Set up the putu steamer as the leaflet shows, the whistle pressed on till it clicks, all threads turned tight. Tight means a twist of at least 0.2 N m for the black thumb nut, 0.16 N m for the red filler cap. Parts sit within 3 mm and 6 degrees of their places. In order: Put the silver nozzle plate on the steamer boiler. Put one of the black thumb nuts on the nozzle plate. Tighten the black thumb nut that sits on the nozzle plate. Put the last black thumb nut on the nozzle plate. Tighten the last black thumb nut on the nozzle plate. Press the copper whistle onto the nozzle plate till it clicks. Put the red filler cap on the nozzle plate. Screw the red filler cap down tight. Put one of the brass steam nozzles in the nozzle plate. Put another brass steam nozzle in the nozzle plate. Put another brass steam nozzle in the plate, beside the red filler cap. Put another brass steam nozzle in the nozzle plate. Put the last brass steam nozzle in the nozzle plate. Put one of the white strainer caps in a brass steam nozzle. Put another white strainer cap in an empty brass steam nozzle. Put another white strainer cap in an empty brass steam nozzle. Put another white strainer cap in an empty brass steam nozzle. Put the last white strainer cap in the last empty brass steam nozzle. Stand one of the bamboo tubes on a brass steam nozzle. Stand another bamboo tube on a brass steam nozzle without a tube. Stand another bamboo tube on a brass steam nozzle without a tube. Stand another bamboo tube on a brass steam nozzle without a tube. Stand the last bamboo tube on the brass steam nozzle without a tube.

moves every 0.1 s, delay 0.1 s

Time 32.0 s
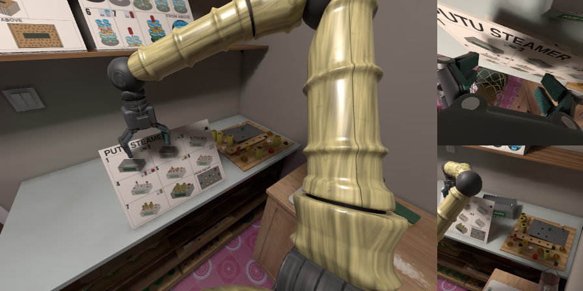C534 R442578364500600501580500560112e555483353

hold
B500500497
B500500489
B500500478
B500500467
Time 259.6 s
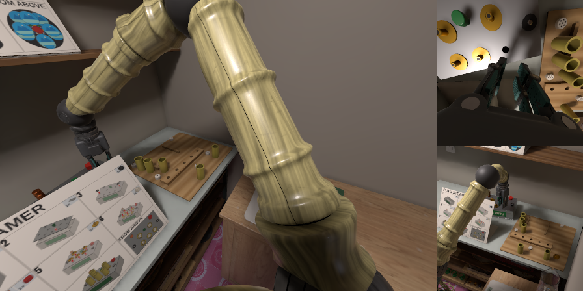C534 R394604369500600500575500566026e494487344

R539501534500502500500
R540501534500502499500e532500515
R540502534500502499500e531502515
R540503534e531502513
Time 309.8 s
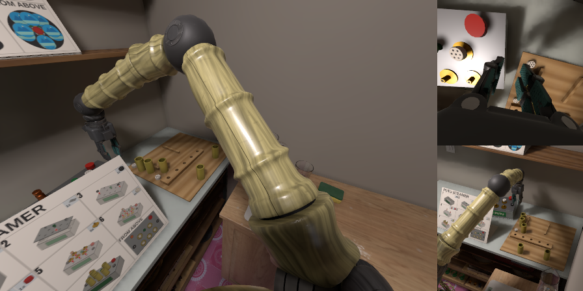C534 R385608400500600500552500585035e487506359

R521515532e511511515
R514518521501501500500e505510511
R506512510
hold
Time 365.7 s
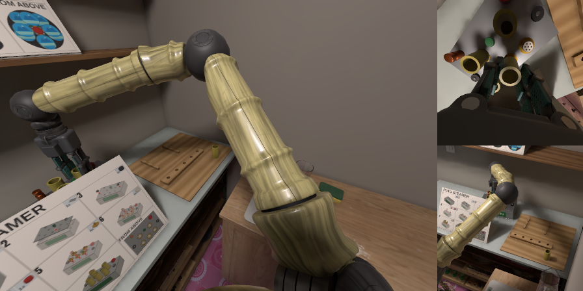C534 R378595356500600500598500521035e494511366

R500504500
R500505499
R500505499
R500505499
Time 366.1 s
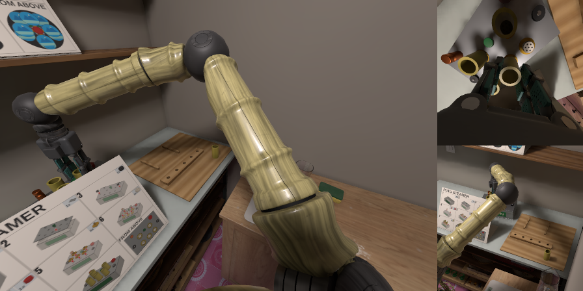C534 R378597356500600500598500521035e494511366

R500505500
R500505500
R499504500
R500504499
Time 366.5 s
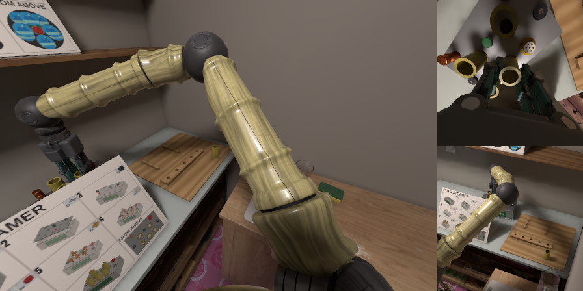C534 R378600356500600500598500521035e493512366

R500505499
R500505500
R500504500
hold
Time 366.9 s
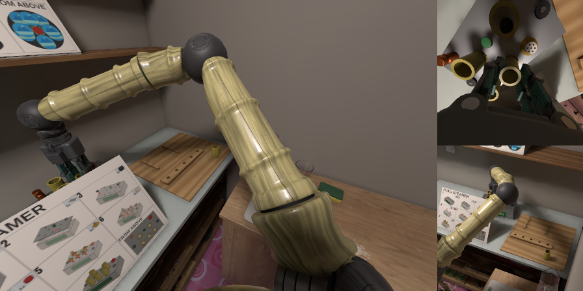C534 R378602356500600500598500521035e493512366

R500500500
hold
hold
hold
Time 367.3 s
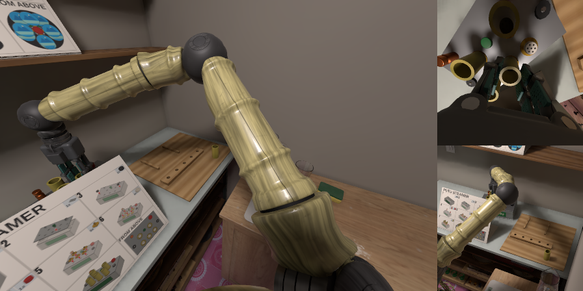C534 R378602356500600500598500521035e493512366

hold
hold
R500500500500500500510
hold
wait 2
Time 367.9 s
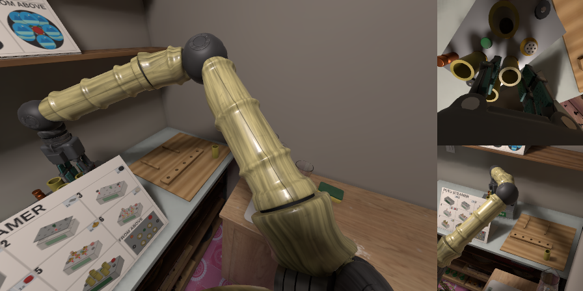C534 R378602356500600500598500521045e493512366

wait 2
R500488500
R502477501500500500508
R510474505500499500500
R519479512500498500500e523494506
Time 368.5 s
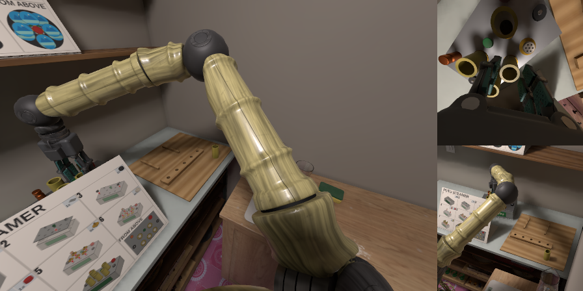C534 R379596356500600500598500521053e496509365

R532488521500497500500e534498513
R542497527500496500500e542500516
R545500529500496500500e546502516
R545500528500496500500e545504515
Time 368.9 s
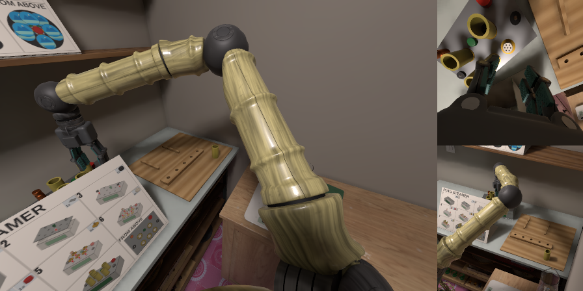C534 R392592364500600501597500525053e508508370

R545501528499496499500e545505513
R545503529499495499500e544506512
R546504529500495499500e545508511
R545505528500495499500e544509509
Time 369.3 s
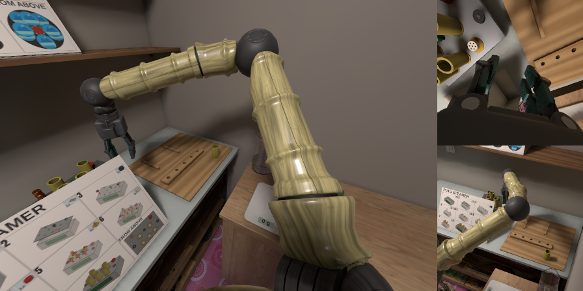C534 R412592377499600500595501532053e529510376

R545507528500495499500e544512508
R544507529501495500500e543513506
R544508529500494500500e543513505
R545508528500494499500e542514504
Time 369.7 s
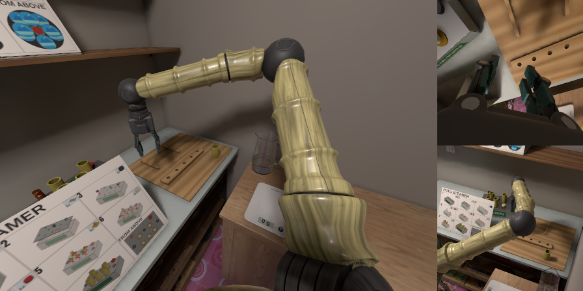C534 R434596391499600500592501540053e554517380

R544509527500495499500e541515502
R544510528500495499500e540516501
R544509528500495500500e539517500
R544508528501495500500e539517498
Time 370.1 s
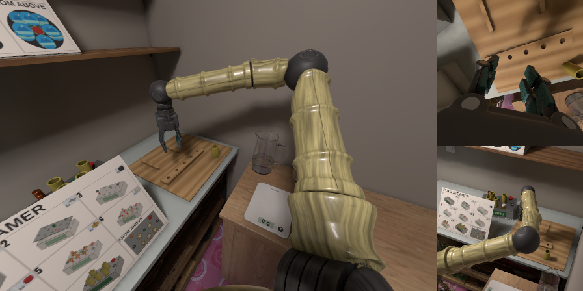C534 R454600404499600500588501548053e572525381

R545508528501495499500e537518497
R545508528500495499500e536519496
R544509528500495499500e534518495
R544510528500496499500e532518494
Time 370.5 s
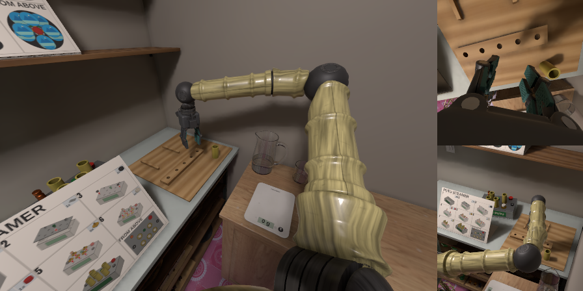C534 R474604416499600500584501554053e589533379

R543510528501496500500e531518493
R541510526501496500500e528518493
R533514520e520516496
R522518513500499499500
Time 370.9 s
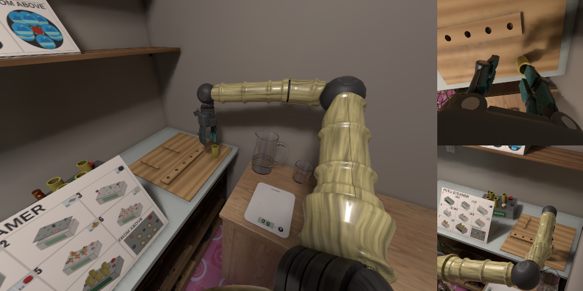C534 R493609428499600500580501559053e601541377

R509512506
hold
R500499499
hold
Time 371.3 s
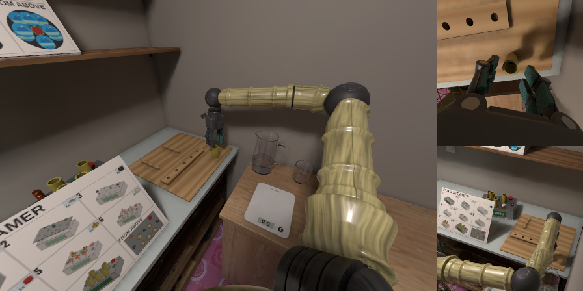C534 R497613431500600500580501560053e602543376

hold
hold
hold
hold
hold
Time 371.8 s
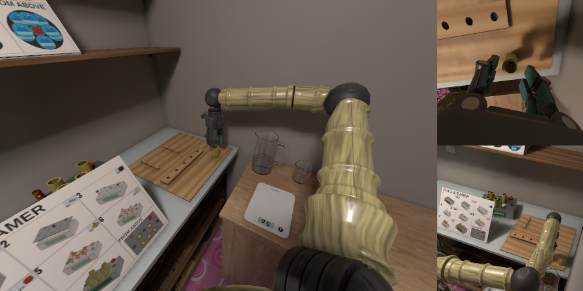C534 R497613431500600500580500560053e602543376

R499499500
R498499499
hold
hold
hold
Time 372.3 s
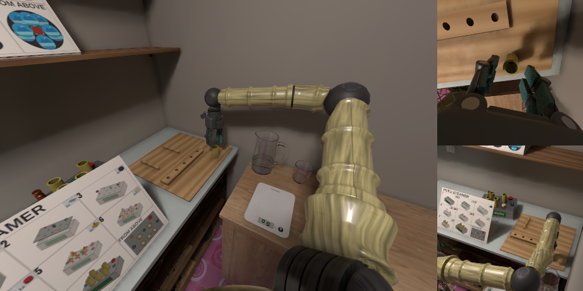C534 R496613431500600500580500560053e602543376

R500512500
R500524501
R500526501
R500519500
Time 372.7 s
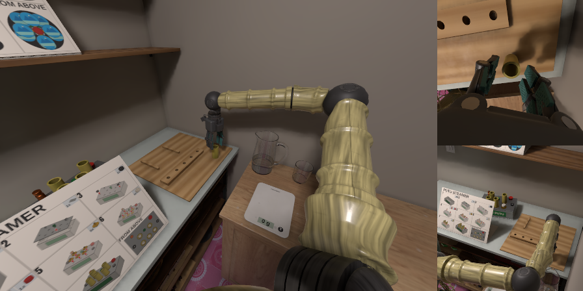C534 R496619431500600500580500560053e602544377

R500509499e501506501
hold
R499500499
R499499499500499500460
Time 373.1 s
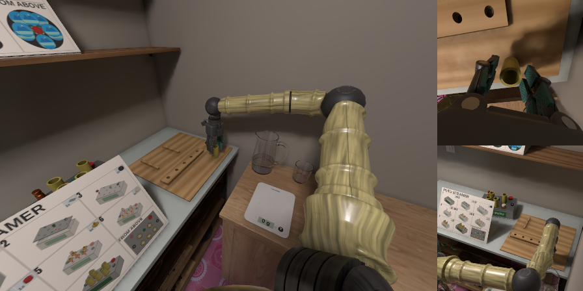C534 R497624431500600500580500560053e602546378

R500499499500499500460
R500499500500500500460
R500500500500500500463
hold
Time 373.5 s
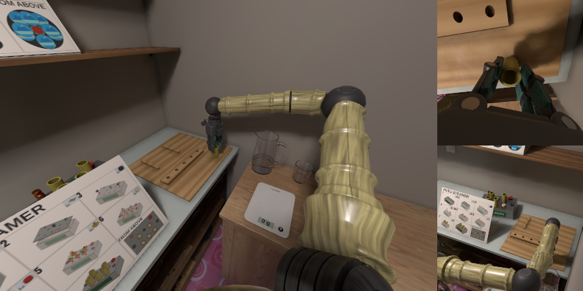C534 R497624431500600500580500561035e601545378

R499500499
hold
hold
R496490498500501500500
R490481494500502500500
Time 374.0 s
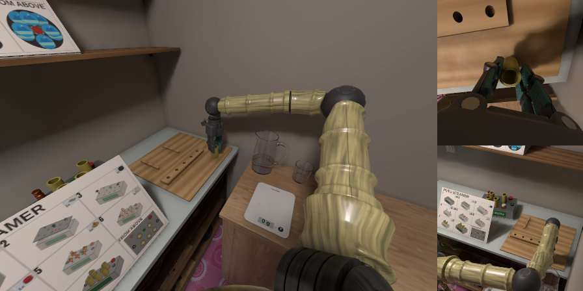C534 R496623431500600500580500560035e601545378

R476481487501504500500
R463486480500505500500e476485507
R455488476500506500500e469484509
R453489474500507500500e466482508
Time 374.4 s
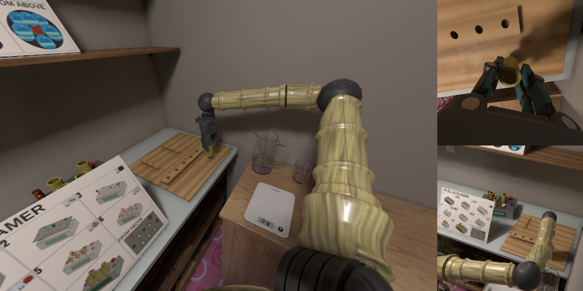C534 R487617426500600500583500556035e595540379

R453488474500508500500e464481507
R454487474500508501500e463482505
R453488474500509501500e462482504
R453488475500509500500e460482503
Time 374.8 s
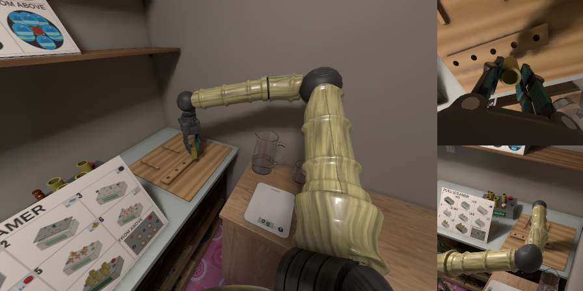C534 R466612415500600500589499546035e579532382

R453487475499509500500e459482502
R453488474499509501500e459484500
R454488474500509501500e459484498
R454488474500509500500e458485497
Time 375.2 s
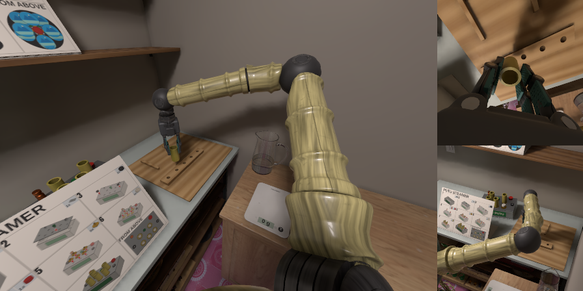C534 R443606402500600500595500531035e556522382

R453488475500509500500e456485496
R453489474500509501500e456486494
R453488474500509501500e457487492
R454488474500509500500e456489490
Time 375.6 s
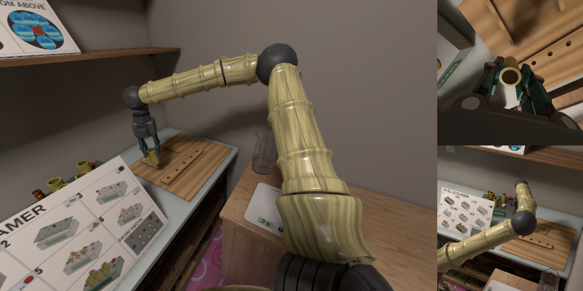C534 R423601391500600500598500518035e536516380

R454488475500509500500e456490489
R453488475500508501500e456491488
R453488475500508501500e457492486
R455489475500507501500e457493485
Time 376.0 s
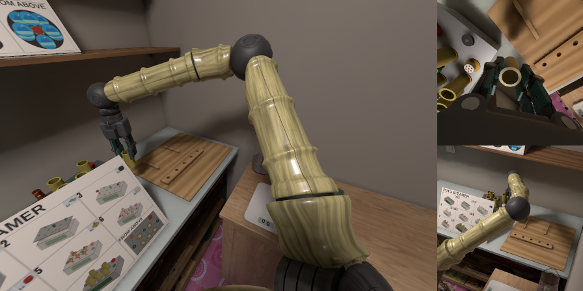C534 R402596380500600500600500505035e516511374

R458491477500506500500e461496486
R464495480500505500500e466499488
R476504486500503501500e477502492
R487509493e488503497
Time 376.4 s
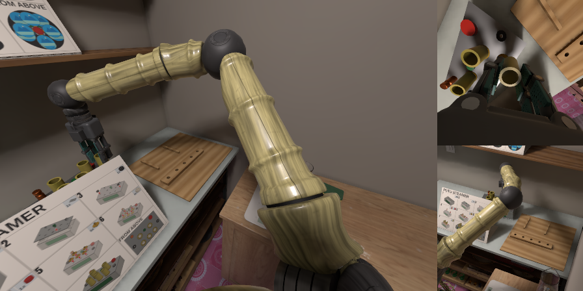C534 R385593371501600500600499496035e501511369

R496507497e495503500
Re499501501
hold
R500499500
